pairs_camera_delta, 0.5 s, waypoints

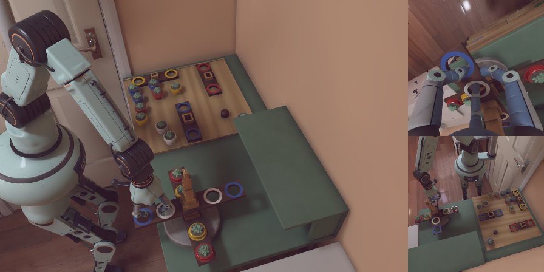R -151 216 1147, 9 65 75, 67 -60 44, 24, tips 0 -21 145, 15 9 145, -18 10 145. Base. Camera 1130, -4 -65 -76

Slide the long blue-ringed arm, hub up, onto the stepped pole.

position x=+0 y=+1 z=+1 rotation rx=+0.0 ry=+0.2 rz=-0.1 grip=+8 thumb thumb_x=+0 thumb_y=-4 thumb_z=+1 index index_x=+4 index_y=+2 index_z=+0 middle middle_x=-4 middle_y=+2 middle_z=+1
